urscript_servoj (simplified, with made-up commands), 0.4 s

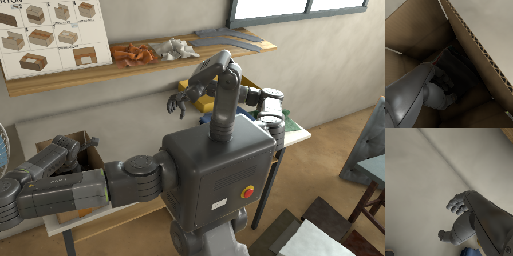R joints 74 49 -76 100 57 -62 39, 549 -196 938, 0 0 -100, 96 27 0, 53, tips 15 13 124, 21 81 125, 4 81 125, -12 82 122, -28 84 109. L joints 81 79 -97 122 69 -64 54, 353 320 882, -35 -11 -93, -93 -6 36, 15, tips 15 -32 125, 21 -62 126, 4 -61 125, -12 -62 122, -28 -64 109. Torso joints 309. Base. Camera -520 478 1805, 65 -47 -60, -52 -85 10
right: servoj([1.2970, 0.8517, -1.3314, 1.7431, 0.9877, -1.0838, 0.6781])
right: rq_move(113)
right: set_thumb([0.015, 0.013, 0.124])
right: set_index([0.021, 0.081, 0.125])
right: set_middle([0.004, 0.081, 0.125])
right: set_ring([-0.012, 0.082, 0.122])
right: set_little([-0.028, 0.084, 0.109])
left: servoj([1.4207, 1.3783, -1.6856, 2.1298, 1.2078, -1.1105, 0.9469])
left: rq_move(216)
left: set_thumb([0.015, -0.032, 0.125])
left: set_index([0.021, -0.062, 0.126])
left: set_middle([0.004, -0.061, 0.125])
left: set_ring([-0.012, -0.062, 0.122])
left: set_little([-0.028, -0.064, 0.109])
set_torso([0.309])
set_base([0.000, 0.000, 0.0000])

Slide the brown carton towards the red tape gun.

right: rq_move(114)
right: set_thumb([0.014, 0.013, 0.124])
left: servoj([1.4401, 1.3988, -1.6535, 2.1506, 1.1781, -1.0866, 0.9357])
left: set_index([0.021, -0.062, 0.125])
left: set_middle([0.004, -0.062, 0.125])
left: set_little([-0.027, -0.064, 0.109])
set_base([0.000, 0.000, 0.0005])
